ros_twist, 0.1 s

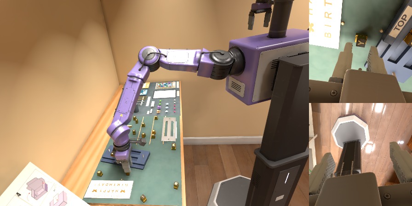R 377 -196 498, 0 0 -100, 0 -100 0, 94. L 34 704 61, 0 -1 -100, 94 -34 0, 28. Base. Camera -594 673 729, 85 -17 -50, -26 -96 -11

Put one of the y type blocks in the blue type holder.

right_twist: {linear: {x: 0.000, y: 0.000, z: 0.000}, angular: {x: 0.00, y: 0.00, z: 0.00}}
right_gripper: {position: 0.094}
left_twist: {linear: {x: 0.002, y: 0.005, z: -0.051}, angular: {x: 0.00, y: 0.00, z: 0.00}}
left_gripper: {position: 0.028}
cmd_vel: {linear: {x: 0.000, y: 0.000}, angular: {z: 0.00}}
